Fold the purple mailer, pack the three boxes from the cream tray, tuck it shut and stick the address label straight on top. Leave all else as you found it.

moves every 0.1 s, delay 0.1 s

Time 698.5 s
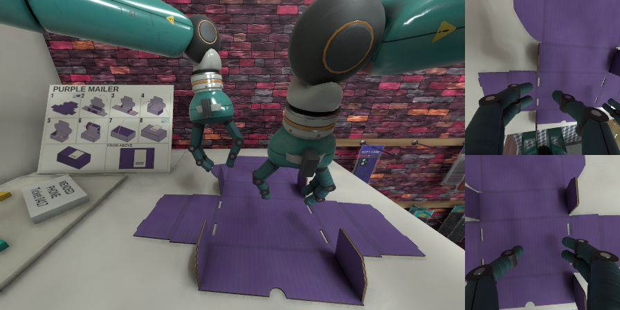C523 R526549311509594533599494489061t500461646i512539647m488538647e591480274 L492537333509599487599490492030t500524645i512477647m488477647e432472293

R500520499 L499503513
R500513498
R499509499
R500510500
R501513499t500498500
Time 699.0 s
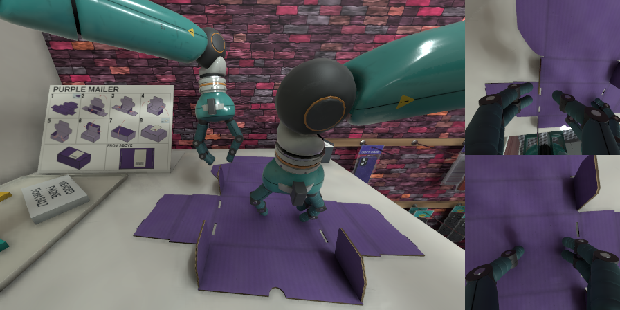C523 R525557312509593534599494489059t500463645i512539647m488538647e590484274 L492538338507599485599491492030t500524645i512477647m488477647e436473293

R501516499
R502517499t500496501
hold
R503516499t500494502m500497501
Rm500496501
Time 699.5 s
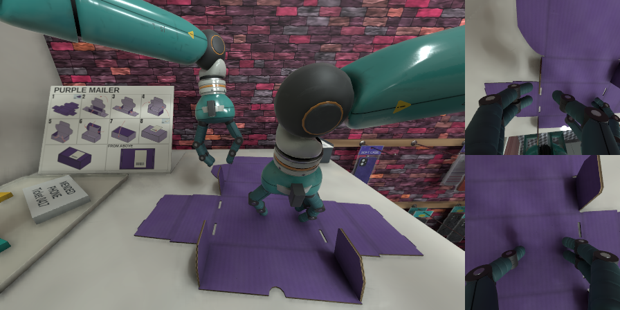C523 R525557312509593535599495489058t500464644i512539647m488540646e590485274 L492539338507599485599491492030t500524645i512477647m488477647e436474293

Rt500493502
Rt500492502
Rm500495502 L501498503
Rt500491502 L501497504
Rm500495502
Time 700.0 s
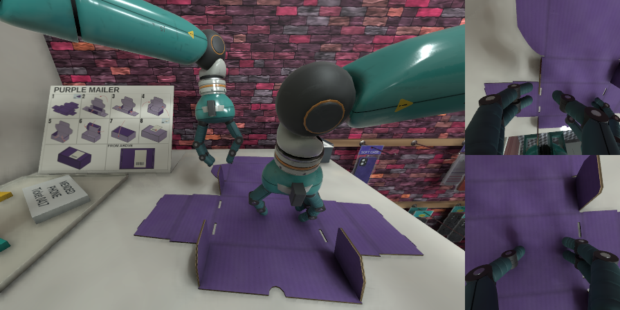C523 R525557312509593535599495489059t500463645i512539647m488539646e590485274 L492538338507599485599491492030t500524645i512477647m488477647e437473293

L500499503
Rt500491503
hold
Rt500490502m500495501 L500503502t500495500i500505500m500505500
L499513502
Rt500489501 L499522502t500495500i500505500m500505500
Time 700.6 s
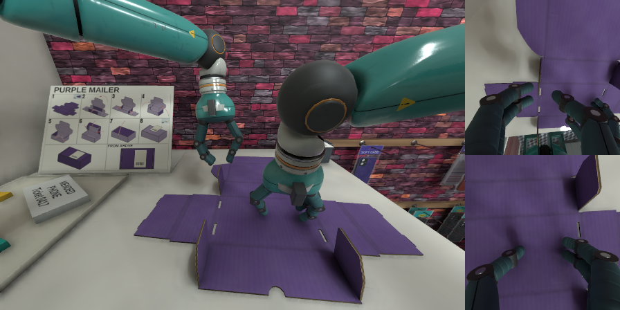C523 R525557312508593535599495489059t500463646i512539647m488538647e591485274 L492540338507599485599491492023t500521645i512480647m488480647e437474294

Rt500489501 L499521502t500495500i500505500m500505500
Rt500489501m500495501 L500516502t500495500i500505500m500505500
Rt500489501 L500513502t500495500i500505500m500505500
Rt500488501 L500512502t500495500i500505500m500505500
L500507502t500495500i500505500m500505500
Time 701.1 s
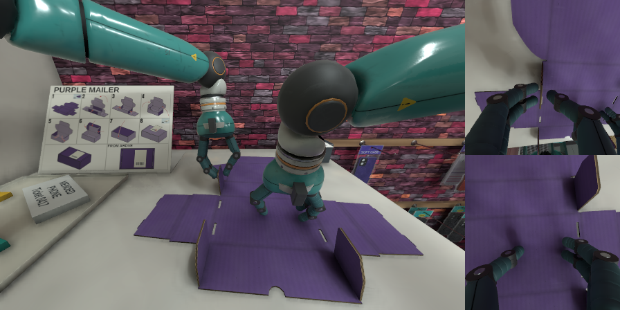C523 R525557312509593535599495489060t500462646i512539647m488538647e591484274 L492549338507599485599491492009t500513645i512487647m488487647e438479293

Lt500495500i500505500m500505500
Rm500496501 L501500502t500495500i500506500m500505500
Rt500488501 Lt500495500i500506500m500506500
L501501502t500499499i500502499m500502499
L501501502t500493496i500505497m500505497
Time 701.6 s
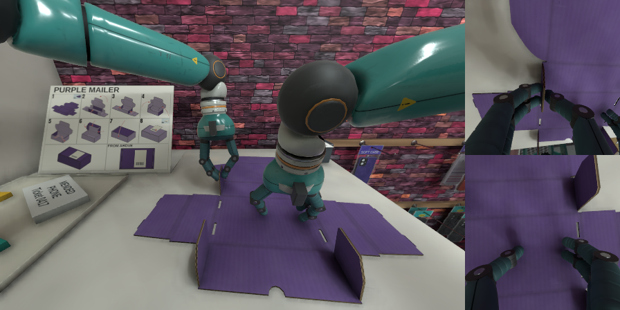C523 R525557312509593535599495489060t500462645i512539647m488537647e591484274 L492549338507599486599491492000t500509646i512492648m488492647e438479293

Rm500497501 Lt500488493i500509495m500508495
Lt500486493i500510495m500510495
hold
Rt500489501
hold
Li500510495
hold
hold
Rm500498501 L500501502
hold
L500502502
Rt500490501
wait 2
L500501500504500500500
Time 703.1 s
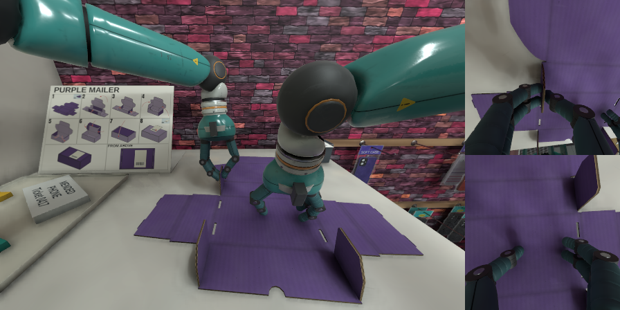C523 R525557312509593535599495489060t500462645i512539647m488538647e591484274 L492549338507599486599492492000t500508645i512493646m488492646e438479293

L500499497509500499500
Rt500490501 L499499493513500499500
L499499491515500499500
L499500489516500498500
L499501489516500498500
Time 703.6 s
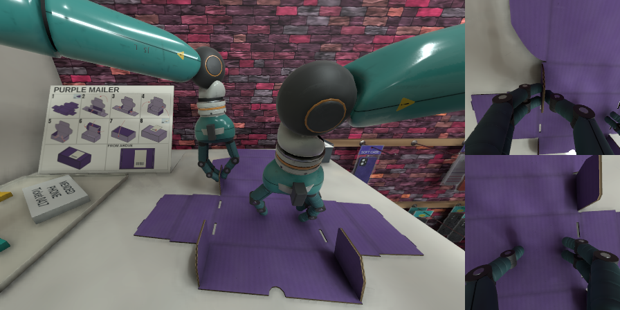C523 R525557312509593535599494489060t500462645i512539647m488538647e590484274 L492548336509599507599492490000t500508645i512492646m488493646e424475292

Rt500490501 L499503488515500499500
L499504487514500499500
Rm500498500 L499506485512500499500
L498507482509500499500e490499498
L498511479508500500500
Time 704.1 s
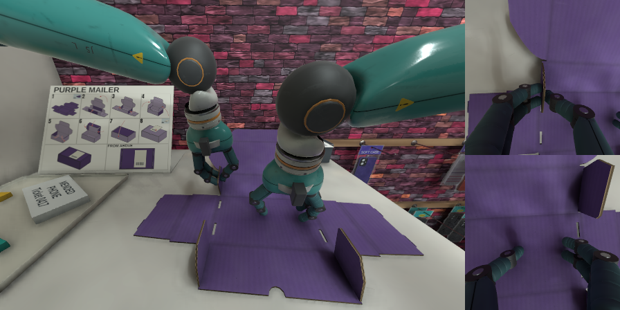C523 R525557312509593535599494489059t500462645i512539647m488538646e590485274 L492547331512593535599492488000t500508645i512493646m488492646e415472290

Rm500498501 L498514479509500500500
L498517480509500500500
L498519482509500499500
Rt500490502m500498502 L498520485509500499500i500508498
L499519489508500500500
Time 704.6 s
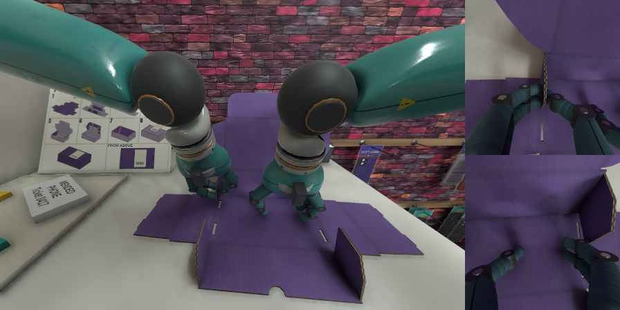C523 R525557312509593535599495489060t500462645i512539647m488538646e591484274 L491552321514584552599492487000t500508645i512493645m488492646e412479289

L499515493505500500500
hold
hold
L499502501496500501500t500489495m500509496
L499496503494500502500t500495498i500504499m500504499
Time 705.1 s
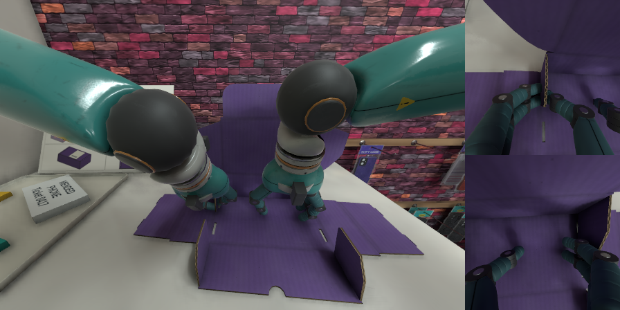C523 R525556312509593535599495489059t500462645i512539647m488538646e591484274 L491555319514580558599492486000t500508645i512493646m488492646e413481289

L499488508491500502500t500501500i500499500m500499500
L500482513489500501500t500502500i500498500m500498500
Rt500490502m500497502 L501477516488500501500t500502499i500497499m500497499
L501474515489500501500t500503500i500496500m500496500e502474501
L499470499491500500500t500509500i500491500m500491500e498474499
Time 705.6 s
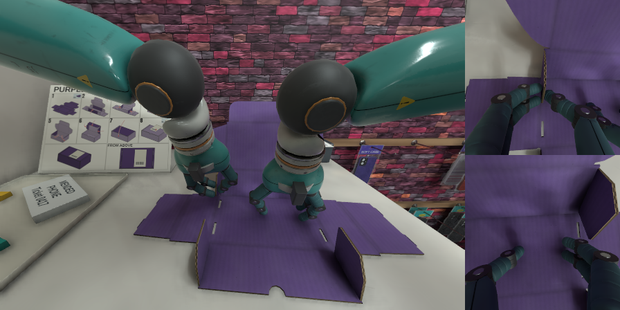C523 R525556312509593535599495489059t500462645i512539647m488538647e591484274 L491546324512589544599492487003t500511645i512490646m488490646e413470290

L497468480492500501500t500512500i500488500m500488500e494475497
Rm500498501 L497474465489500501500t500510500i500490500e494480497
L497481457485500501500m500494500
L496497454487500502500
L497509455492500501500t500501500
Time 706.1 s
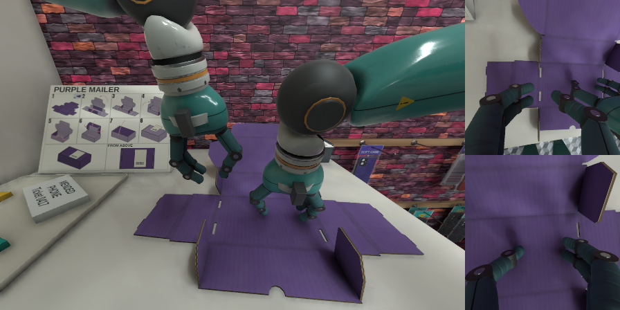C523 R525556312509593535599494489059t500462645i512539647m488538647e590484274 L489532308511596525599491489028t500523645i512478646m488478646e410461288

L497515463
L498513475498500500500
L499509487
Rt500490501
hold
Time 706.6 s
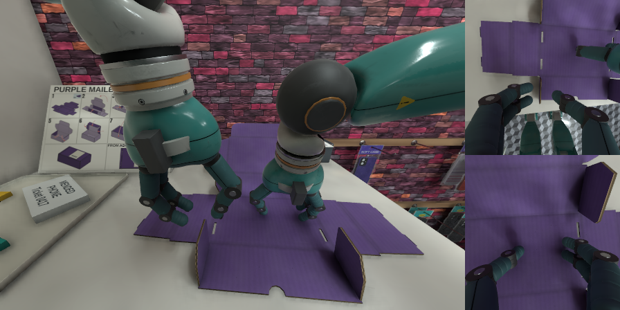C523 R525556312509593535599495489059t500462645i512539647m488538647e591484274 L488537292511597520599491489029t500524645i512477646m488477646e409464289

hold
Rm500498500
hold
L500502502
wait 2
Rm500498501 L500502502
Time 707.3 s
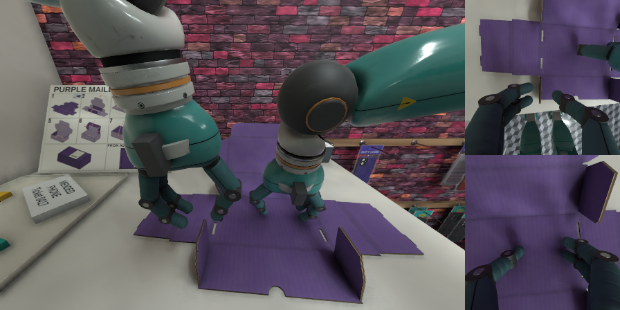C523 R525556312509593535599495489059t500462645i512539647m488538646e591484274 L488538292511597520599491489029t500524645i512477646m488477646e409464289

hold
L499503502t500497500i500503500m500503500
L498512502t500496500i500504500m500504500
L498521501t500496500m500504500
L499521501t500496500i500504500m500504500
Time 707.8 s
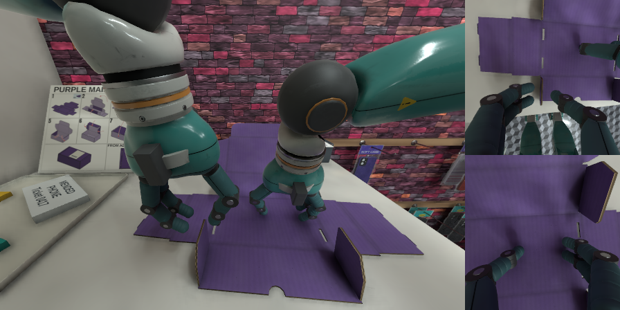C523 R525556312509593535599495489059t500462645i512539647m488538646e591484274 L488542292511597520599491489023t500520645i512480646m488480646e409467289

Rm500497502 L499517502t500496500i500504500m500504500e502507501
L500514502t500496500i500504500m500504500
L500513502t500496500i500504500m500504500
L501509502t500496500i500504500m500504500
Lt500496500i500504500m500504500
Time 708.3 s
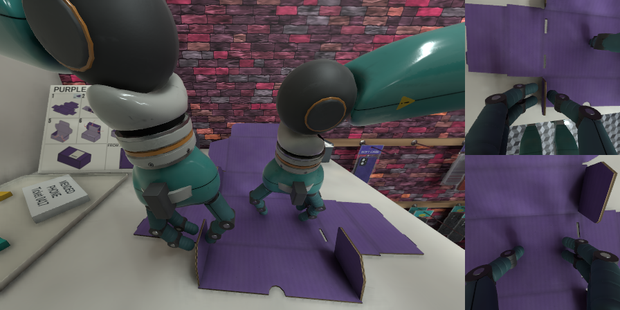C523 R525556312509593535599494489059t500462645i512539647m488538647e591484274 L487549292511597520599492489011t500514645i512486646m488486646e410471289

L501501501t500496500i500504500m500504500
Lt500496500i500504500m500504500
Lt500496500i500504500m500504500
Rm500498501 L501501502t500496500i500504500m500504500
Lt500498500i500504500m500505500
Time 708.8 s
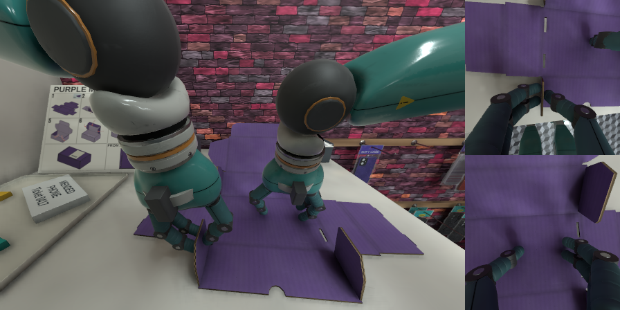C523 R525556312509593535599494489059t500462645i512539647m488538647e590484274 L488549292511597520599491489001t500509645i512491647m488491647e411471289

Li500501499m500501499
L500501502t500493497i500505498m500505498
Lt500488494i500508496m500508496
Lt500487493i500510496m500510496
Lt500487493m500511495
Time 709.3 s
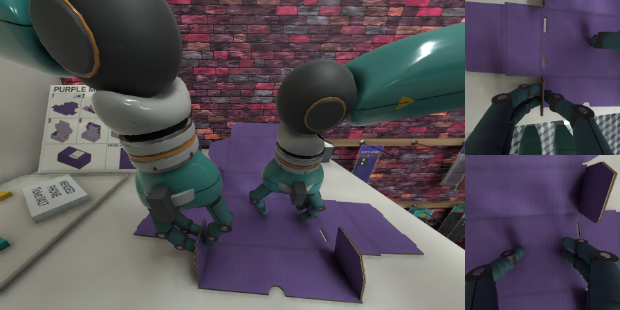C523 R525556312509593535599494489059t500462645i512539647m488538647e590484274 L488549292511597520599492489000t500507645i512492646m488492646e411471289

L500500502499500500500i500510496
L500499505494500501500t500488494
L501498508490500501500
L501498511486500501500
L501498512484500501500
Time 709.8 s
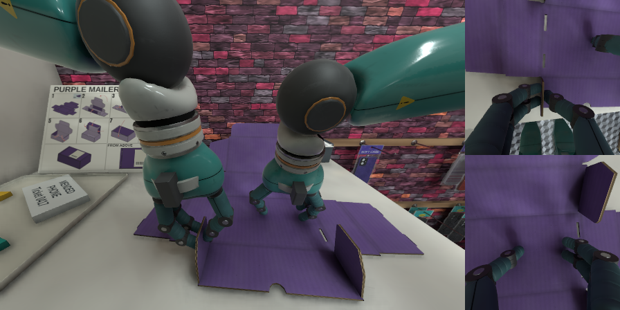C523 R525556312509593535599494489059t500462645i512539647m488538647e591484274 L488549294509599507599492490000t500507645i512492646m488492646e411470289

L501499514484500501500
L501500515485500501500
L501501515487500501500
L501502515490500500500
L502503518492500500500
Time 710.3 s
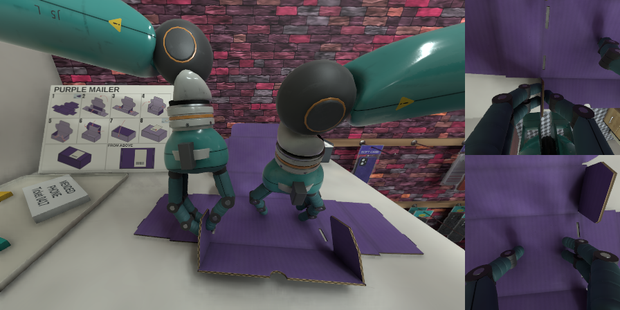C523 R525556312509593535599494489059t500462645i512539647m488538647e590484275 L489548298507598481599491492000t500507645i512492646m488493646e415473291

L502505522493500501500
L501509524493499501500
L501512524493499500500i500511495m500509497
Rt500491502 L501515522493500500500
L501517520493500501500
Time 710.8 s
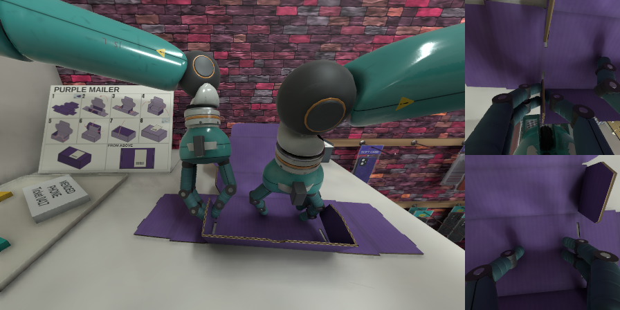C523 R525556312509593535599494489059t500462645i512539647m488538647e591484275 L489551307506594467599491494000t500507645i512492647m488493646e423478292

L501517517494500501500
L501516513495500501500
L500511509497499501500
hold
hold
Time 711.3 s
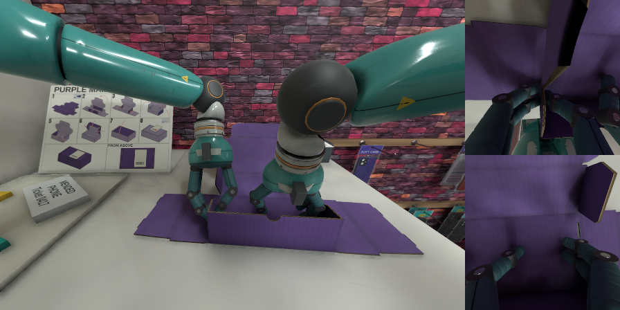C523 R525556312509593535599495489059t500462645i512539647m488538647e591484275 L490555311505591458600492495000t500507645i512492646m488492646e430483293

Rt500490501 L499501504503500500500t500491496i500508497m500507498
L498496501505500500500t500497499i500503499m500503499
L498488496506500500500t500501500i500499500m500499500
L498482492508500500500t500502500i500498500m500498500
L498478489508500499500t500503500i500497500m500497500
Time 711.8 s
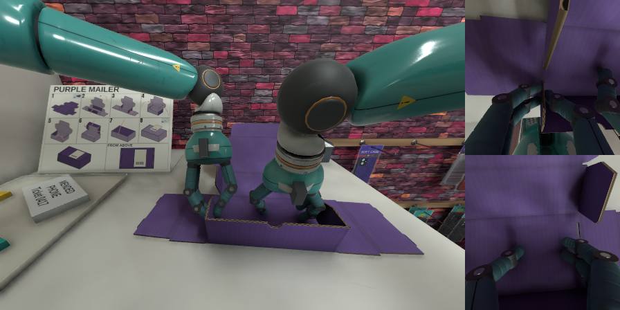C523 R525556312509593535599495489059t500462645i512539647m488538647e591484274 L489550309506594466599492494002t500510645i512490647m488491646e424478292

L497476488506499499500t500504500i500496500m500496500
L495476497501493499500t500512500i500489500m500488500e486482497
L493478507495487499500t500512500i500488500m500488500
L491488512491481498500i500491500
Rm500498500 L489500512490478496500
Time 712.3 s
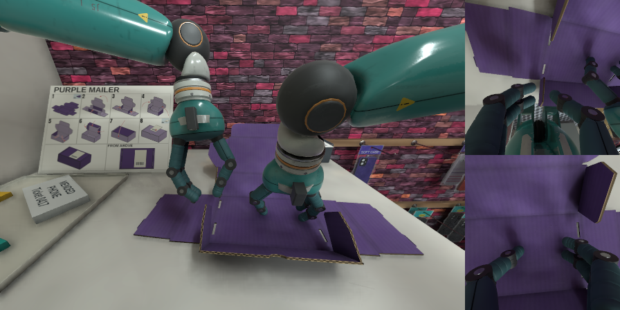C523 R525557312509593535599495489059t500462645i512539647m488538647e590484274 L487539308514594468599490511026t500522645i512479647m488479646e415471291

L488505512491476496500t500502500
L488505512491476496500
Rm500498501 L488505512491476497500
L488506511491476497500
L489506511491476496500
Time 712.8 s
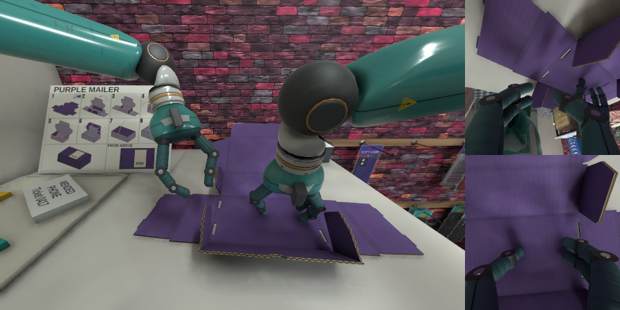C523 R525557312508593535599495489059t500462645i512539647m488538646e591484274 L481541313536586464583489555030t500524646i512477647m488477646e405476287

L489506511491476496500
L488505511491476496500
L489505510491476497500
L489505510491476497500
Rm500497502 L489505510491477496500
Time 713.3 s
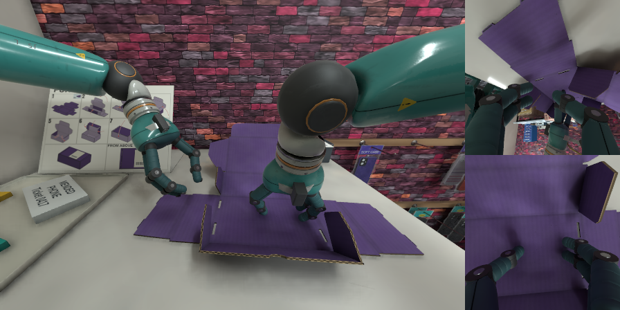C523 R525557312508593535599495489059t500462645i512539647m488538646e591484274 L475543318556578471549496587030t500524646i512477647m488477646e395480281

L489506510491477496500
L490506510492478497500
L493503507495486498500
L497502504498495499500
hold
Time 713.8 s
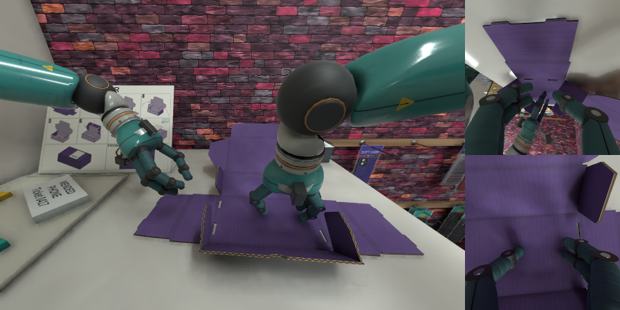C523 R525556312509593535599494489059t500462645i512539647m488538647e590484274 L471544322567572482521505598030t500524646i512477647m488477646e388481276

hold
Li500499500m500499500
Lt500512503i500488503m500488503
Lt500540501i500463501m500464502
Rm500498501 Lt500562490i500441493m500441493
Lt500558481i500438482m500438482
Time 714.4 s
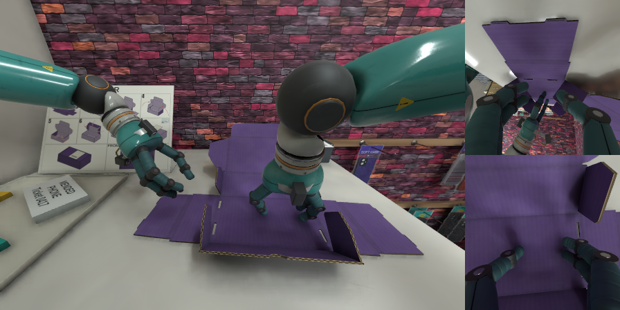C523 R525556312509593535599494489059t500462645i512539647m488538647e590484274 L471544322567572482521505598078t500549649i512454650m488454650e389481276

Lt500540480i500461484m500461484
Lt500520486i500476485m500476485
Lt500509493
Li500494495
L501502501t500502498
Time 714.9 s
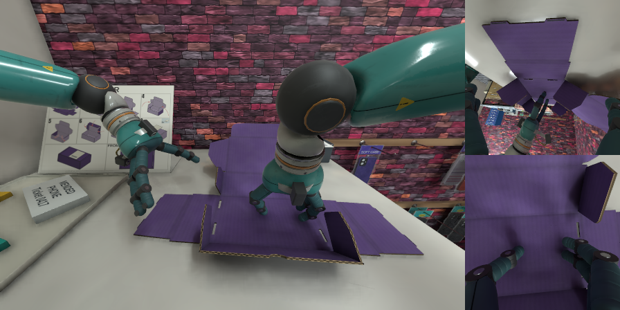C523 R525556312509593535599494489059t500462645i512539647m488538647e590484274 L471544322567572482521505598126t500601627i512399630m488399630e389481276

L510513501499499497500
L521528501498498494500e512521505
L528535501497498493500
L530533500497499494500
L529524500498502496500
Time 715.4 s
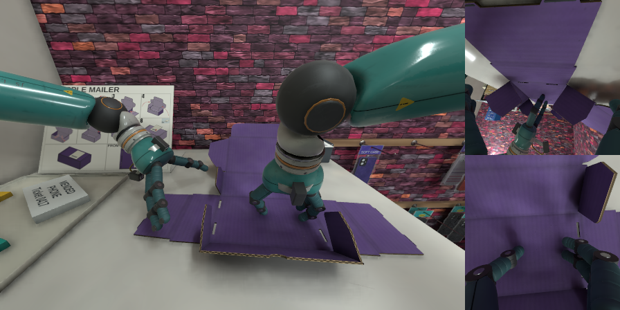C523 R525556312509593535599494489059t500462645i512539647m488538647e590484274 L481555321573566481520506598126t500602626i512398629m488398629e396492279

L526512499499506497500
L516501494501505497500
L505496486504501498500
Rm500498501 L499496482506499498500
L499498481507499498500t500499500
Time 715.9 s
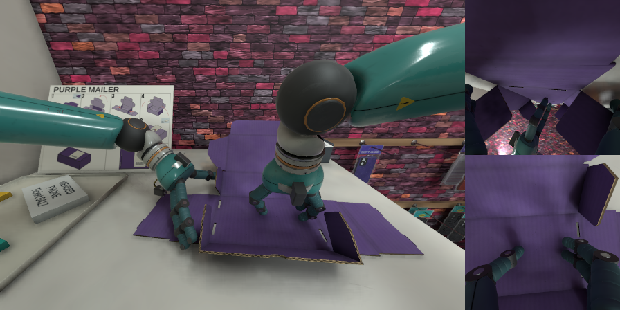C523 R525556312509593535599494489059t500462645i512539647m488538647e590484274 L490558316575562479525502597126t500603625i512398629m488398629e396495278

L503500486505496498500
L507500492502493497500
L508501496501492497500
L508502497501492497500
L507502498501494498500
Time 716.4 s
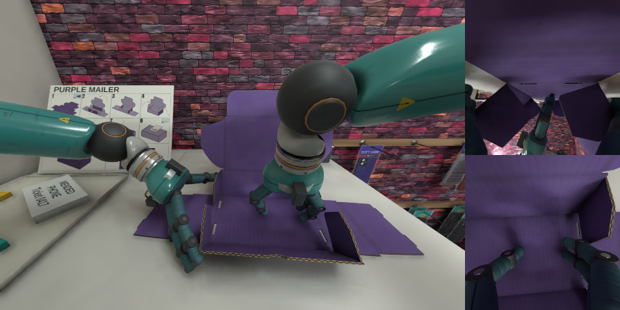C523 R525556312509593535599495489059t500462645i512539647m488538647e591484274 L492557311580560492514494599126t500602625i512398629m488397628e390494274

hold
hold
hold
L503499501499499499500i500508505
L502498502498499498500i500513508
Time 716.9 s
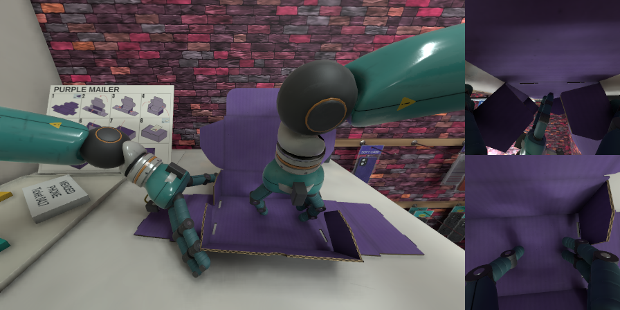C523 R525556312509593535599495489059t500462645i512539647m488538647e591484274 L493557311581559495512493599126t500602625i512398629m488397628e390495273

L502497503498499497500i500513508
L501495503498499497500i500512508
L501495504499499497500i500512508
L501496504499499498500i500512508
L501496504499500498500i500512506
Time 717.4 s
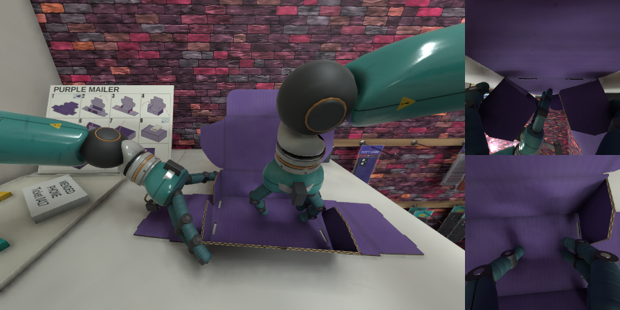C523 R525556312509593535599495489059t500462645i512539647m488538646e591484274 L493555312584554493511495599126t500602626i512417642m488397628e389497272

L500495504499500497500t500499501i500501500m500501501
L500495505499499496500t500492506i500505502m500506505
L500496505498499496500t500485511i500512504m500512509
L501496504498500496500t500480513i500520507m500516511
L501496503498500495500t500484510i500519506
